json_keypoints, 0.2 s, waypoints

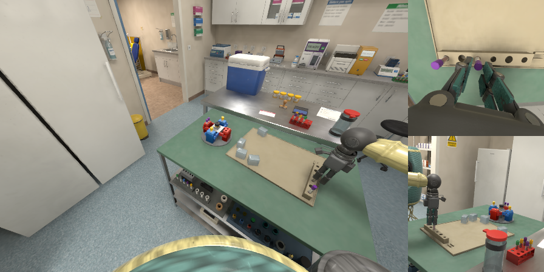R 383 -634 93, -1 0 -100, 36 -93 0, 25. Base. Head -12 40. Camera 134 -18 647, 75 -15 -64, -20 -98 0
{"arm": {"points": [383.8, -633.5, 213.2, 374.8, -612.6, 93.3, 391.0, -654.9, 93.2]}, "base": [0.0, 0.0, 0.000], "head": [-0.201, 0.694]}

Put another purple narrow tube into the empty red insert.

{"arm": {"points": [383.7, -633.5, 214.4, 377.4, -620.2, 94.4, 388.2, -647.5, 94.4]}, "base": [-0.1, 0.0, 0.001], "head": [-0.184, 0.693]}
